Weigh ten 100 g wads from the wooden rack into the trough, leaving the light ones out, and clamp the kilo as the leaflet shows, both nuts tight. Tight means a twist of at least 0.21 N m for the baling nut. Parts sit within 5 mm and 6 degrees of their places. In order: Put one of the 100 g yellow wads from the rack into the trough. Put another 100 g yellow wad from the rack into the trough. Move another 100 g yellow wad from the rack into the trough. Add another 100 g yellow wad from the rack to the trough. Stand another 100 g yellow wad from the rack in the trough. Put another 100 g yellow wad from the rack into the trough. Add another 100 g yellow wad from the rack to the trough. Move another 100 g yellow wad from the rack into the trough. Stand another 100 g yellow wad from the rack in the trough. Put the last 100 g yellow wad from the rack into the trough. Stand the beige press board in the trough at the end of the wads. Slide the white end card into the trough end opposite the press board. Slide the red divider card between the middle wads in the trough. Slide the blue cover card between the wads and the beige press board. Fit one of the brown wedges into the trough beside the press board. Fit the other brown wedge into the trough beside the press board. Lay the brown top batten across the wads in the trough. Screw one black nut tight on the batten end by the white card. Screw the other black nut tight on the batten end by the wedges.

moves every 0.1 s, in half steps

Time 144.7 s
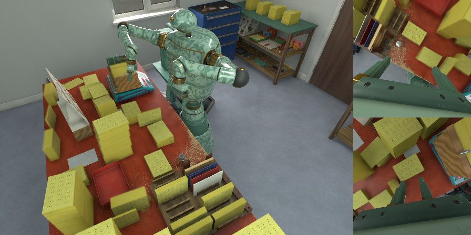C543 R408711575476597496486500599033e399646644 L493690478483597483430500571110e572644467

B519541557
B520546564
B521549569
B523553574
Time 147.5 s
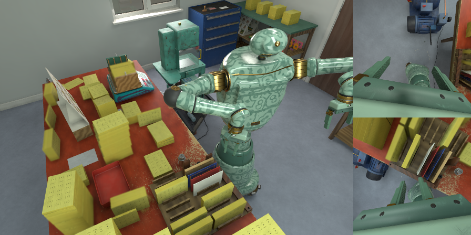C543 R555713407490597479410501544033e492647438 L683690430505597476402500479110e734644490

R498556427509530493500
R500554428507530492500
R501554430507532492500
R501554430507532492500
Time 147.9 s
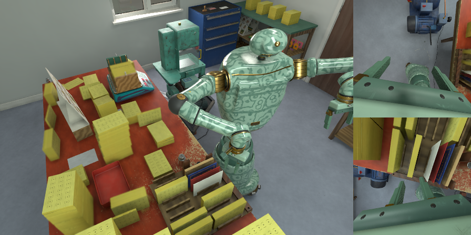C543 R555723394491599486421501561038e497652431 L683691429505597476402500479110e734644490

R500554428505530491500
R500554428505530491500
R500554428507532492500
R500554428506530494500
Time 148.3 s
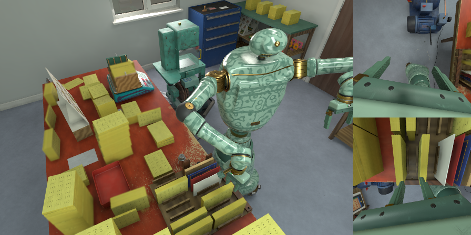C543 R555737376495600495440501580038e506659424 L682690429505597476402500479110e734644490

R500554426505530493500
R500550432505530493500
R499530460502518494500
R501510485
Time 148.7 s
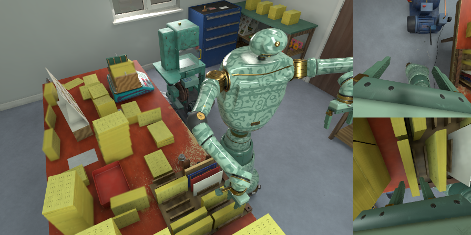C543 R555746364499600501456499590038e516667419 L683691429505597476402500479110e734644490

hold
hold
R501538503
R501572503
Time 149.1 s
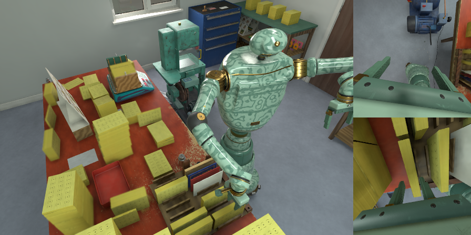C543 R555750363499600500456500590038e517669419 L683690430505597476402500479110e734644490

R501574503
R501552503
R501526503
R499508502
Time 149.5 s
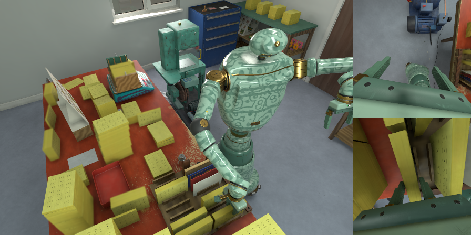C543 R555762364499600500456500590038e520676419 L683691429505597476402500479110e734644490

hold
R500500500500500500484
hold
hold
